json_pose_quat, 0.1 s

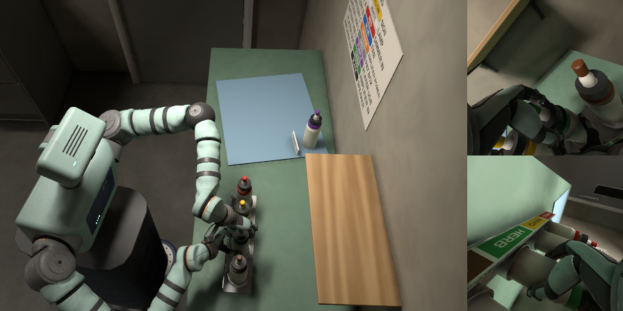R 554 9 95, 84 11 -53, -13 99 0, 50, tips 12 8 105, 17 70 105, 3 71 105. L 556 9 177, -1 -1 -100, -97 -25 1, 49, tips 13 -8 105, 20 -70 106, 6 -71 106. Base. Camera 621 -439 1306, -11 54 -83, 98 20 0
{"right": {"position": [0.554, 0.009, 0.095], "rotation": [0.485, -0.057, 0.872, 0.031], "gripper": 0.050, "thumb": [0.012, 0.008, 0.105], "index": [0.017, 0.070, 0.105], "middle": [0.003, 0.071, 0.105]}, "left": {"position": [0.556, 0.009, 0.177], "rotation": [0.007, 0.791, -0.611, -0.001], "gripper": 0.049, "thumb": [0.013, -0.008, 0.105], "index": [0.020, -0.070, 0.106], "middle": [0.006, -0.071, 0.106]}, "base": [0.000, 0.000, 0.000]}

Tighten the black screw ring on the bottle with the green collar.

{"right": {"gripper": 0.035, "thumb": [0.014, 0.043, 0.096], "index": [0.016, 0.046, 0.101], "middle": [0.004, 0.058, 0.102]}, "left": {"position": [0.555, 0.008, 0.178], "rotation": [-0.001, 0.903, -0.429, -0.004], "gripper": 0.050, "thumb": [0.013, -0.009, 0.105]}}
